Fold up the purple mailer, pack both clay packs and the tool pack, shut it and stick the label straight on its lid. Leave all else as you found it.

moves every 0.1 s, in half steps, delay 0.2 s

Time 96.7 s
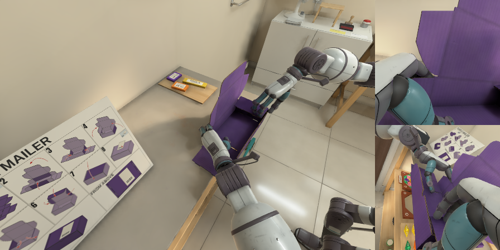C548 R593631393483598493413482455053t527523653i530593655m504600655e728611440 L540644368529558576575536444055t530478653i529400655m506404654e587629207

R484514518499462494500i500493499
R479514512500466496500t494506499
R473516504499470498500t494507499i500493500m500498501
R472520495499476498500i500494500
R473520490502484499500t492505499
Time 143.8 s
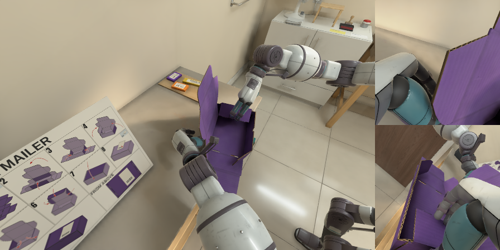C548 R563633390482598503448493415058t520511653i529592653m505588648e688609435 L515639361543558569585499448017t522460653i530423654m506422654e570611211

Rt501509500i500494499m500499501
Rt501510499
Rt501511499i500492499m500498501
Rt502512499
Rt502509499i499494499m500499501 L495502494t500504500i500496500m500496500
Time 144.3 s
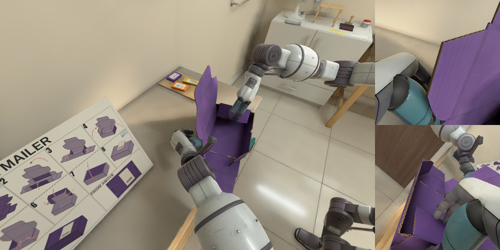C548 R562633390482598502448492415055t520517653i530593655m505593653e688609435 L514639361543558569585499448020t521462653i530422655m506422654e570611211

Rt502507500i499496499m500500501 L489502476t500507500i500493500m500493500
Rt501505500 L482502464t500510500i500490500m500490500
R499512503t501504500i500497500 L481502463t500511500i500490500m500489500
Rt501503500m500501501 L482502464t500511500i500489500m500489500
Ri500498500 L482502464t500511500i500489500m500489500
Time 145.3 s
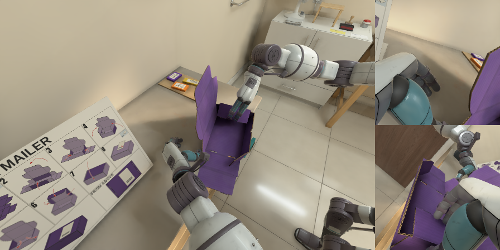C548 R562633390482598502448493415056t521517653i530593655m506593653e687609435 L507639347543558569585499448068t521486653i530397655m506397655e572608202

L491500462t500511500i500490500m500490500
L491500460t500511500i500490500m500489500
L493502461t500511500m500489500
L500498467502498499500t501510498i500490498m500489499
L517502475505496496500t501510497i500489497m500489498
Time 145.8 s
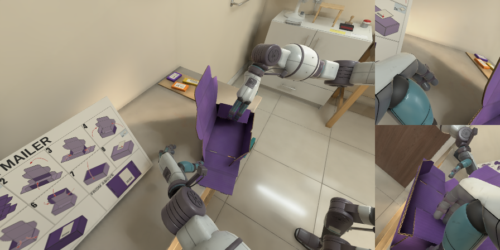C548 R562633390482598502448493415056t521517653i530593655m506593653e687609435 L505639336543558569585499448104t521504653i530380655m506380655e574605195

L532504483506494495500t500510495i500488495m500489496
L535504486506494495500t500511494i500489494m500489494
L537504485508494494500t500511493i500489493m500489493
L537506485507494492500t499511493i500489492m500489492
L538504487507494492500t497509495i500491493m500491493e519484465
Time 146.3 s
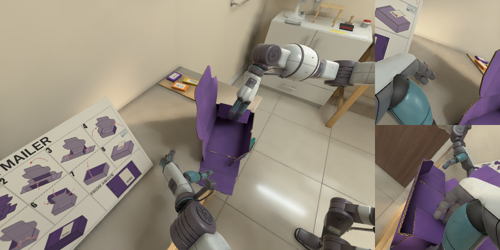C548 R562633390482598503448493415056t521517653i530593655m506593653e687609435 L511639330542554573587498451119t521520648i530364650m505362651e579603186

L539504489508494494500t500507496
L538504487508492494500
L537506485508492494500
L537504485508494494500t500503497i500497497m500497497
L538506487509494491500t500505493i500493494m500494494
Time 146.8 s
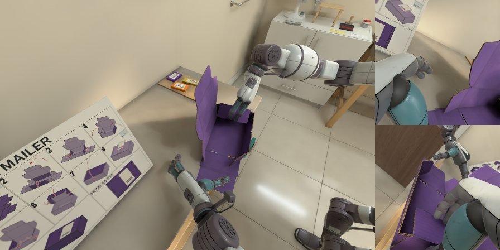C548 R562633390482598503448493415056t521517653i530593655m506593653e687609435 L521639326539547579590497457119t521534640i530351641m505350641e585599177

L538504496509494491500t500507492i500490491m500491491
L540506510508494494500t500506494
L537506527509496496500t500505496
L531504543509498496500e490512518
L526504552507498497500e490528527
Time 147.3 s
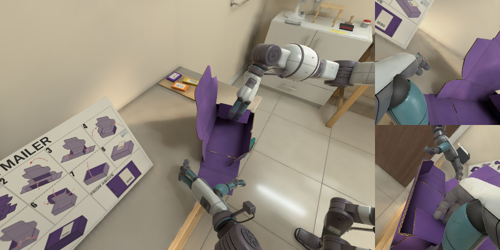C548 R562633390482598503448493415056t521517653i530593655m506593653e687609435 L532640324536538585593495463119t521542632i530342632m505341633e589595170

L526502556507498497500
L525504555
L519500551502498499500
L515500548500496500500
L515504548500496500500
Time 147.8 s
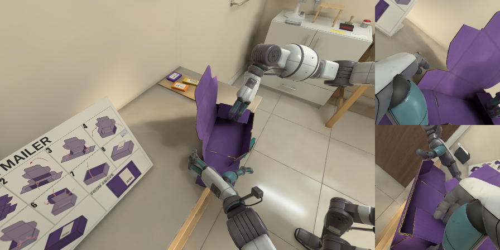C548 R562633390482598503448493415056t521517653i530593655m506593653e687609435 L540640338536531588593494464119t521545630i530340631m505340632e591608177

L514502549500496500500
L514502549t500499501i500501501m500501501
L511502533500498500500m500504504
Lt501499501m500506506
Rt502507500i500498500 L502502504m500508507
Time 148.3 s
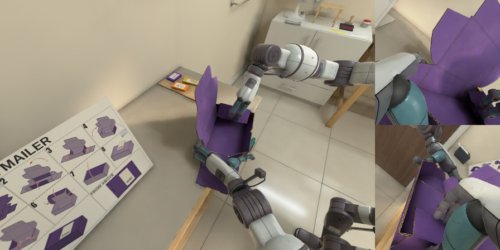C548 R562633390482598503448493415056t520516653i530593655m506593653e687609435 L543640350533531589594495467119t521545630i530340631m505340632e600629190

Rt502508500m500500501 Lm500505505
L501500502m500506505
Lm500508506
Rt502507500 L500500500499498498500t501499500m500510508
Rt502506500i500499500m500501501 Lm500511508
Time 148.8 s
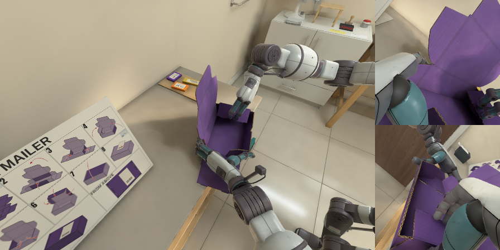C548 R562633391483598503448494415056t520515653i530592655m506593654e687609435 L544640351533531589594495467119t520545630i530341632m505349641e600630191

Rt502505500 L500500500t502497502i500503502m500499499
Lt501495504i500504503m500499497
Li500504502
Ri500500499 Lt501495504i500503502m500501500
Rt502504500
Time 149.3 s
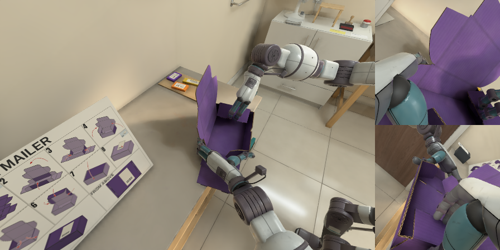C548 R562633391482598503448494415057t520515653i530592655m506593654e687609435 L544640351533531589594494467119t520544630i530343633m505355645e601630191

hold
R502510499499500498500t502507499i500499500m500501500 Lt502495503i500502502m500503501
R503506503491496495500t502511499i500496500m500499500
R507502510481490491500t502514499i500494500m500498500
R507498515473486490500t503515499i500493499m500496499 Lt501496503
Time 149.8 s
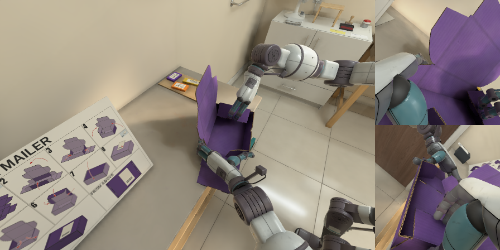C548 R562633391483598502449493415056t519516653i530592654m505593654e687609435 L544640351533531589594494467119t520542632i530346636m505355645e601630191

R507494515472484491500m500498500
R510496508477484493500t502509499i500496500m500498500
R513502505484484499500 Li500501501m500502501
R514504502488484503500t502504500i500501501m500499500
R515504500488484503500t501501500i500504500m500502500 Lt501496503
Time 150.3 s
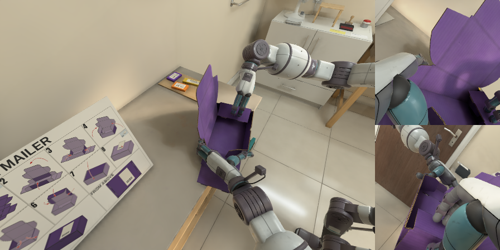C548 R564632393490598481458479412043t520524653i530585653m506590654e685610434 L544640351533531589594494467119t520540633i530347636m505356645e601630191

R511504499492488502500t501499501i500507501m500503501 Li500501501
hold
Li499502501m501502501
Rt502501500i500501500 Lt501497502
hold
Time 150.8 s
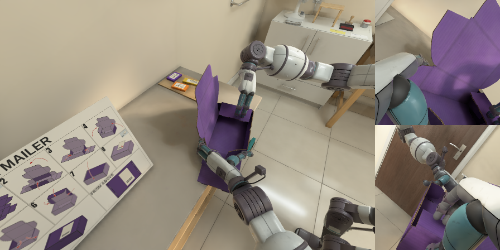C548 R567632393490596472469471410049t520522653i530592655m506592654e685612432 L544640351533531589594494467119t521538635i530348638m505358646e601630191

Rt502502500 Li500501501
Lm500501501
Rt502503500
Lt500497502m500502501
Rt502504500 L501500502500500500500
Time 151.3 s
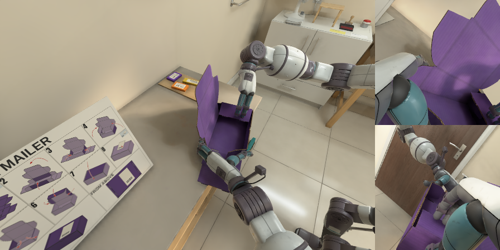C548 R567632393490596472469471410050t521522654i530592655m506592655e684611432 L544640351533531589594494467119t521538635i530350638m506358647e601630191

hold
Rt502504499
hold
Rt501505499
hold
Rm501501500
Li501501501
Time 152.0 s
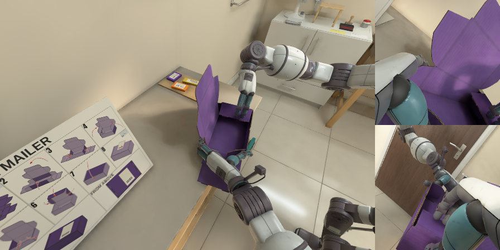C548 R567632393490596472469471410050t522522653i530592655m506593655e684611432 L544640351533531589594494467119t520537636i530350639m506359648e600629191

R499500498t501505500 Lm499502501
Lt501498502
Rt501506500m499499500
Lt501497502
hold
Rt500506499 Li499501501
Lm501502501
hold
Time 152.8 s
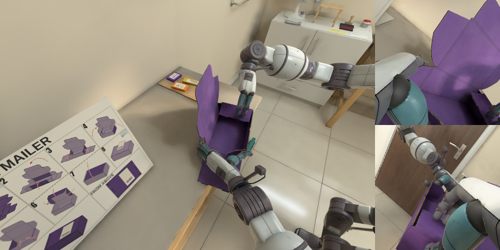C548 R567632393491596472469471410049t522523653i530592655m506593655e684611432 L544640351533531589594494467119t520537636i531350639m505359648e600629191

hold
Rt500507500 Lt501497502
Lt501497503
Rm501499500
Rt500507499
hold
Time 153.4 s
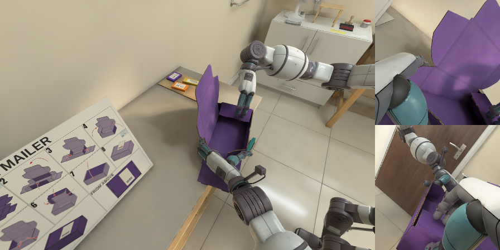C548 R567632393491596472469471410049t521523654i530592655m506593655e684611432 L544640351533531589594494467119t521536637i530351640m506359648e600629191

hold
R502498499493502503500m499500500
R504496500487504506500t500503499i500504500m499504500
R507496501485504505500t500502499e519512498
R507494501485502505500t501501499m500503500
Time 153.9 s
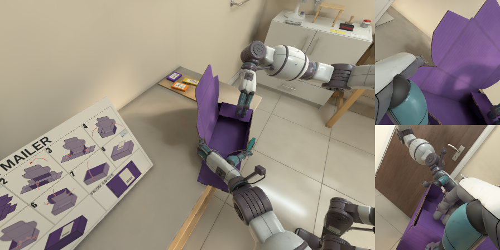C548 R567632393489595470468468411048t521524653i530592655m506592655e685612432 L543640351533531589594494467119t521536637i530351640m506359648e600629191

Rt501501499 Lt500498501i501501500m500503501
R502500499
hold
Rt502502500
hold
